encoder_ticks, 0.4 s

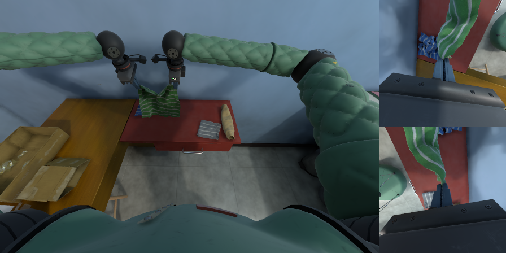R joints 87 25 -83 113 75 -91 -4, 698 74 1058, 25 8 -97, 97 -1 25, 2. L joints 108 60 -108 122 85 -72 -29, 698 268 1057, 25 -8 -97, -97 2 -25, 3. Torso joints 688. Base. Head 0 52. Camera 139 4 1439, 61 0 -79, 0 -100 0
3037,2335,1098,3332,2899,1018,2008,2,3272,2735,824,3441,3017,1225,1720,3,688,0,0,2048,2047,2635

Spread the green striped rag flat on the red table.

3048,2390,1099,3315,2889,1048,1939,0,3268,2673,833,3389,3009,1250,1736,0,683,0,0,2048,2049,2634
